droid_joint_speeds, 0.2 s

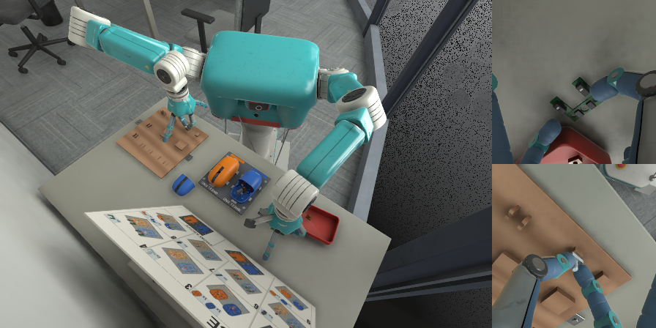R joints 148 78 -98 130 129 -84 12, 345 -206 33, 0 -1 -100, 46 89 -1, 4, tips 0 -8 124, 96 0 109, 0 9 124, -93 0 111. L joints 134 35 -115 52 -45 87 -74, 627 139 12, -1 0 -100, -30 -96 0, 41, tips 0 28 111, 89 0 115, 0 -26 111, -87 0 116. Torso joints 137. Base. Camera 844 75 644, -53 -8 -84, -18 98 2

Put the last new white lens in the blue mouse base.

[0.10, 0.00, 0.12, -0.21, 0.18, -0.24, -0.08, 1.00, 0.000, 0.005, -0.001, 0.000, 0.000, 0.000, 0.000, 0.000, 0.000, 0.005, 0.000, 0.000, 0.09, -0.06, 0.07, -0.29, 0.02, 0.29, -0.09, 0.66, 0.000, 0.000, 0.000, 0.033, 0.000, -0.027, 0.000, 0.000, 0.000, -0.032, 0.000, -0.026, 0.000, 0.000, 0.000, 0.00]
